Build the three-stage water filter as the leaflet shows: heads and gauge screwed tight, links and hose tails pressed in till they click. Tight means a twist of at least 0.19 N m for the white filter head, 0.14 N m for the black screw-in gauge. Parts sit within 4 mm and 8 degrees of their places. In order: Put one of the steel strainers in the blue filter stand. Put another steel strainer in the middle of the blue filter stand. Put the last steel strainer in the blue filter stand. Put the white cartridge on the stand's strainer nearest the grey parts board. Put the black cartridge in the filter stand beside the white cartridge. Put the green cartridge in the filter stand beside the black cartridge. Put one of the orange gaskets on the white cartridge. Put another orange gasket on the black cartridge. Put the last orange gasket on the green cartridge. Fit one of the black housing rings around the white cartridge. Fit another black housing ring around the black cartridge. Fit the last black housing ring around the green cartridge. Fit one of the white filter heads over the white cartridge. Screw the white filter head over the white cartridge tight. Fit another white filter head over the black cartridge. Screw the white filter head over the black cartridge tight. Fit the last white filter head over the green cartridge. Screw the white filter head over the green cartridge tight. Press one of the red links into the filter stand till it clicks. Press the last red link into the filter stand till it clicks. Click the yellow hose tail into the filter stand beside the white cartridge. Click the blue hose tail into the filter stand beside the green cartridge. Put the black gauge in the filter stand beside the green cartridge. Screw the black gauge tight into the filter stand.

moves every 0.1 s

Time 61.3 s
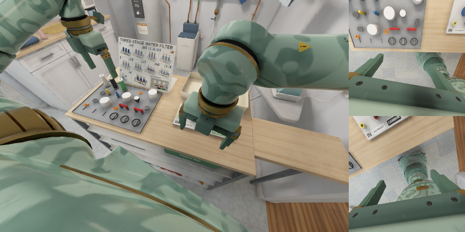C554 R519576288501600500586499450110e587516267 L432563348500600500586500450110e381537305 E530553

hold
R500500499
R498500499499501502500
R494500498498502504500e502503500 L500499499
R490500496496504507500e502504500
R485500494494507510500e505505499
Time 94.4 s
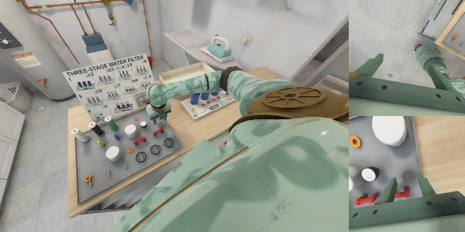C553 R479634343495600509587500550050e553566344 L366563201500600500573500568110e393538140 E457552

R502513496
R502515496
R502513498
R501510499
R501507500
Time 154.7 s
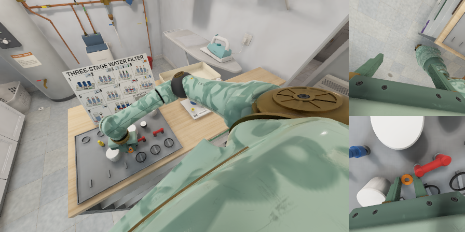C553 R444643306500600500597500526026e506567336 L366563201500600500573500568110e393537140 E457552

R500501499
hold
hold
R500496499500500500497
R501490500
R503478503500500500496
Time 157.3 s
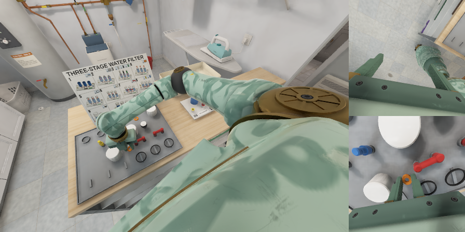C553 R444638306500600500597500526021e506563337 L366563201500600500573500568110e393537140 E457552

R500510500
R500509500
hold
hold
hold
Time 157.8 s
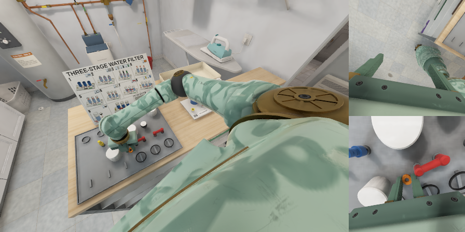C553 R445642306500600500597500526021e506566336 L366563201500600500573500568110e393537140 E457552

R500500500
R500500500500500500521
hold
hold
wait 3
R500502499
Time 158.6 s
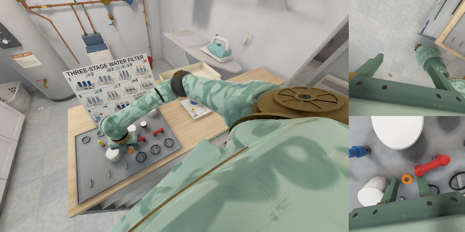C553 R444642306500600500597500526042e506566336 L366563201500600500573500568110e393537140 E457552

R500503498500500500482
R500503498
hold
hold
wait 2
R499497499
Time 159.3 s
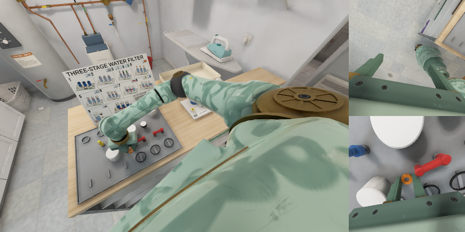C553 R444643306501600500597499526026e506566336 L366563201500600500573500568110e393537140 E457552

R500491500
R502478502
R505465504
R511456509
R517453514
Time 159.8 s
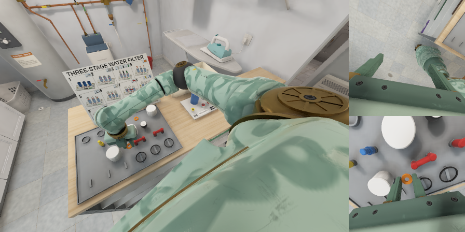C553 R446630307500600500597500526025e509558340 L366563201500600500573500568110e393537140 E457552

R523455520
R528459524
R532464528
R535469530501500499500
R537473533
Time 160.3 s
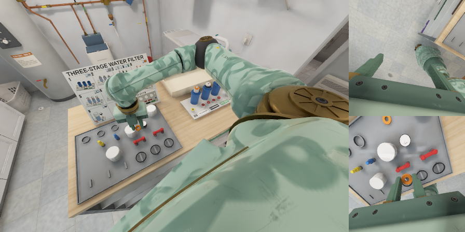C553 R461609320499600500597500526025e527543349 L366563201500600500573500568110e393537140 E457552

R539476534e550488507
R540480534
R541483535
R541485536
R541487536
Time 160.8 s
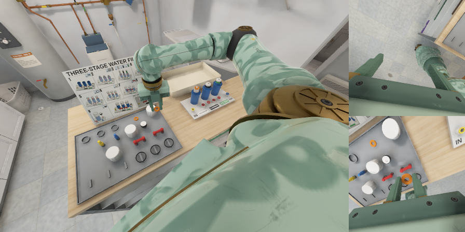C553 R479599336499600500597501526025e553538350 L366563201500600500573500568110e393537140 E457552

R541490536
R542491537501500499500
R542493537
R542494537
R542496536
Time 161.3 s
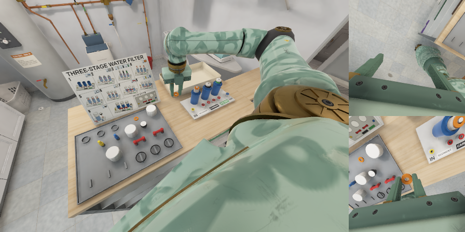C553 R503594356500600500597500526025e574537343 L366563201500600500573500568110e393537140 E457552

R542497536
R542499537
R542501537
R542502536
R541504536
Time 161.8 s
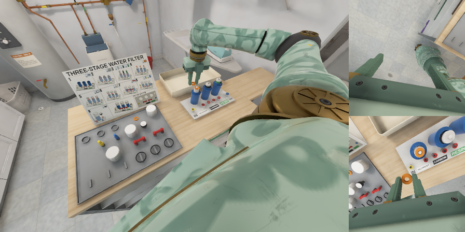C553 R525594375500600499597501526025e586538336 L366563201500600500573500568110e393537140 E457552

R541507536
R541509536
R540513535501501500500
R537517533
R529522525
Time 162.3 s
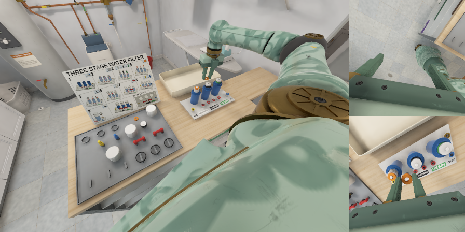C553 R547600393499600499597501525025e588539335 L366563201500600500573500568110e393537140 E457552

R519523517
R509515509
hold
hold
hold
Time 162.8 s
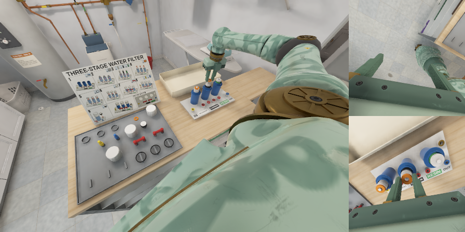C553 R552606398500600500597501525025e587540336 L366563201500600500573500568110e393537140 E457552

hold
hold
R499507498500500499500
R499512497500500498500
R499513498
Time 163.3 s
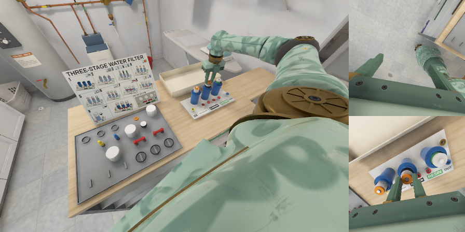C553 R552609397501600500597499525025e587540336 L366563201500600500573500568110e393537140 E457552

R500510500
R500506500
hold
hold
hold
R500501500500500500512
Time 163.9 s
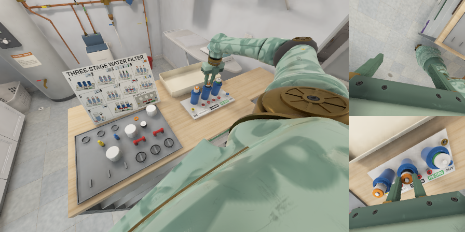C553 R552611398501600500597499525026e586541336 L366563201500600500573500568110e393537140 E457552

hold
hold
hold
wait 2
R500496500
R499490499
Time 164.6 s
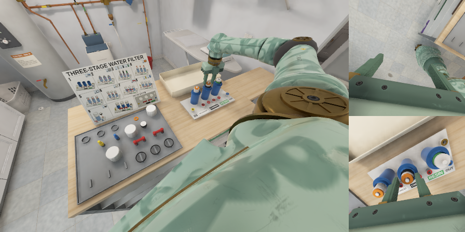C553 R551611397501600500597499525038e586541336 L366563201500600500573500568110e393537140 E457552

R490482495
R478476491
R464478486
R455485483501500501500
R450493480e487495509
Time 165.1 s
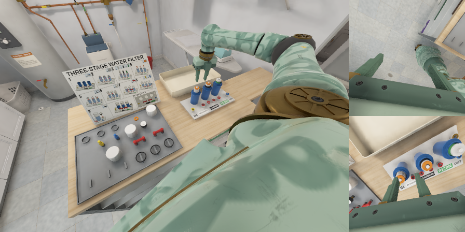C553 R535601391501600501597499525038e585540338 L366563201500600500573500568110e393537140 E457552

R449497479501500501504e482497511
R448499480501499501500
R449502479501499501500
R448504479501500501500
R449506479501500501500
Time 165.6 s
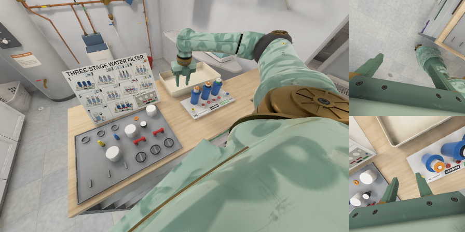C553 R508602381500600504597499525042e573539344 L366562201500600500573500568110e393537140 E457552

R450508479501500501500
R450509479501500501500
R450510479502500501500
R450511480
R450513480501499501500
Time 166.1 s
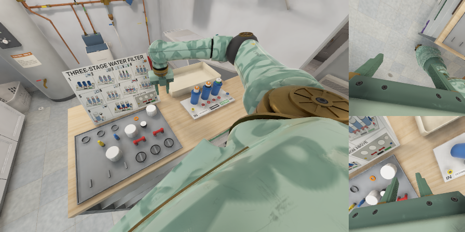C553 R481607370500600507597499525042e553542349 L366563201500600500573500568110e393537140 E457552

R451515480501499502500
R452517480
R453519480502500501500e455508497
R453522481502500501500
R455525482
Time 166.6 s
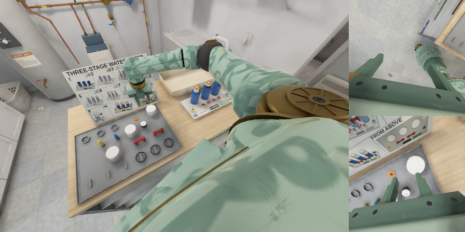C553 R455618361498600509597499526042e529547349 L366563201500600500573500568110e393537140 E457552

R459531483501500501500
R464535485502500501500
R475536490
R486532495
R495520499
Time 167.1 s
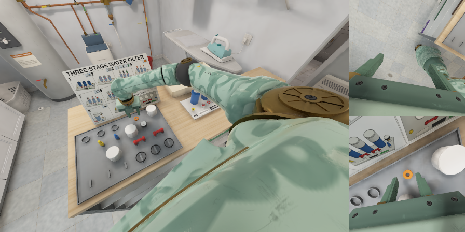C553 R441635355498599511597499526042e511558341 L366563201500600500573500568110e393537140 E457552

R500507500501500501500
hold
hold
hold
hold
R501509500
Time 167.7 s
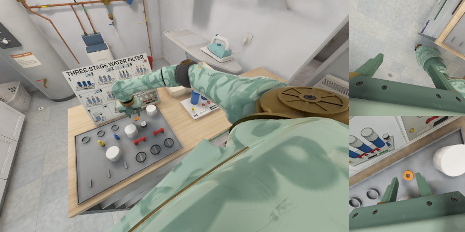C553 R441636355497599512597500526042e511559341 L366563201500600500573500568110e393537140 E457552

R502518500500500501500
R502517499
R501509500
hold
hold
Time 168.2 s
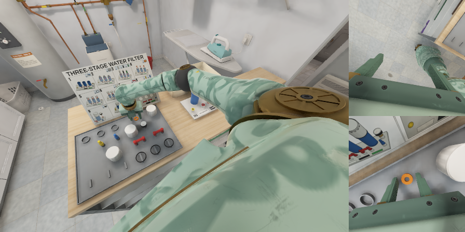C553 R442642355496599512597500526042e511562340 L366563201500600500573500568110e393537140 E457552

R500500500500500500482
hold
hold
hold
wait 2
R500496500
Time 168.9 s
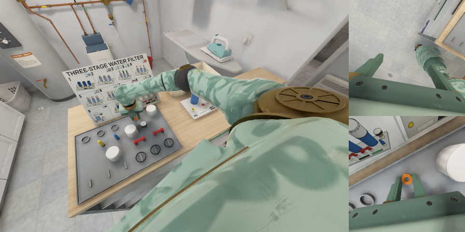C553 R442642355497599512597500526026e511562340 L366563201500600500573500568110e393537140 E457552

R501490500
R505476499
R511464498
R521457503
R531457507e533472517
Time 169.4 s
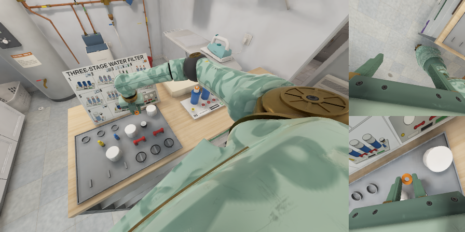C553 R448626355496599512597501526026e518555345 L366563201500600500573500568110e393537140 E457552

R538461512e540473515
R543466515
R546470518
R547474519500500499500
R549478520
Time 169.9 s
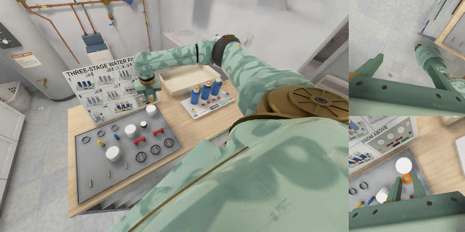C553 R470610364496599512597501526026e541544350 L366563201500600500573500568110e393537140 E457552

R550480521
R551482522
R551484522
R551486523
R551487523501500499500
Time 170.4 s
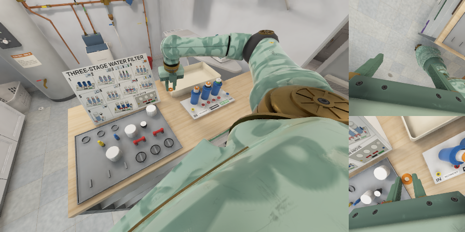C553 R497602375496599511597501526026e565540347 L366563201500600500573500568110e393537140 E457552

R551489524
R551490523
R551492523
R551493524
R551495524
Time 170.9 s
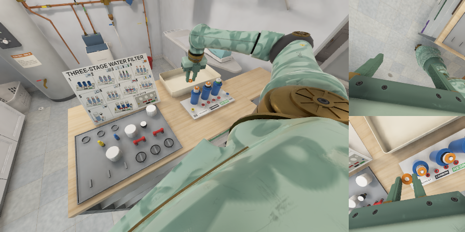C553 R524597387496599511597501526026e583539339 L366563201500600500573500568110e393537140 E457552

R551496524
R551498524
R551499524
R551501525
R551504525
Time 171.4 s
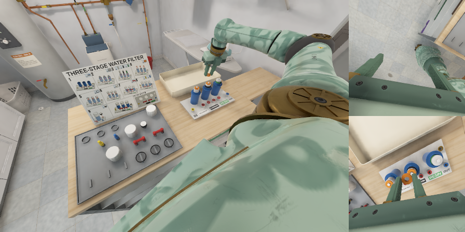C553 R551597400496599511597501526025e591538333 L366563201500600500573500568110e393537140 E457552

R550509524
R547513522
R537519518
R525522513
R512515506501500499500
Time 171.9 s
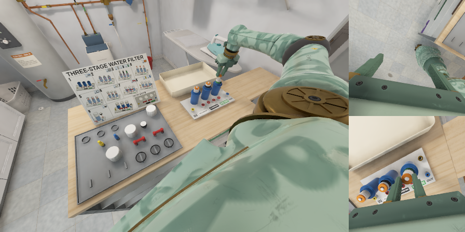C553 R571606409496599511597501526025e590539333 L366563201500600500573500568110e393537140 E457552

hold
hold
R499500500
hold
R500501500
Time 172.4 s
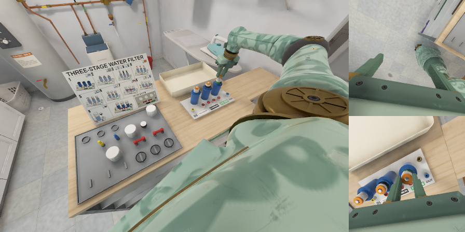C553 R571606409497599512597500526025e590539333 L366563201500600500573500568110e393537140 E457552

R500505499500500499500
R500510498499500499500
R500512498
R500510499
R501506500
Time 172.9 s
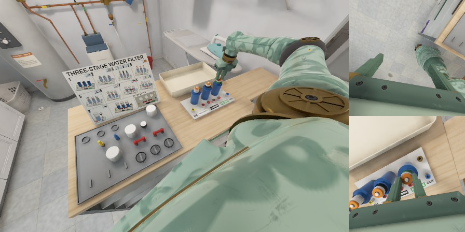C553 R571611408498599511597500526026e590540334 L366563201500600500573500568110e393537140 E457552

hold
hold
hold
R500500500500500500512
hold
hold
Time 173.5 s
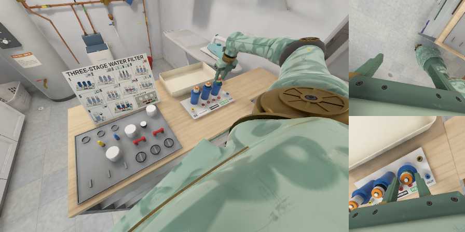C553 R571611408498599511597499526038e589540334 L366563201500600500573500568110e393537140 E457552

R500500500
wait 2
R500496500
R499491498
R492483489
R483478479
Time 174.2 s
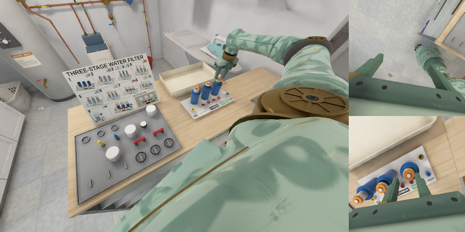C553 R569607406498599511597499526038e591539333 L366563201500600500573500568110e393537140 E457552

R473481471499498500500
R464488465499497500500
R459494463498497500500
R458498463498497500500
R459501463498497500500
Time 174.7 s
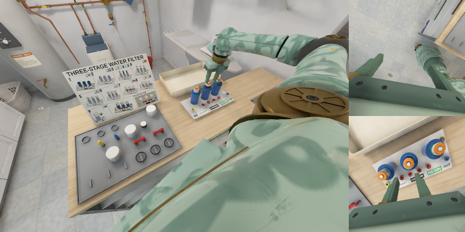C553 R549602388498600510595499530038e597537328 L366563201500600500573500568110e393537140 E457552

R459502462498497500523
R459503461498498500500
R459505461498498500500
R459506462498497500500
R459507462498497500500
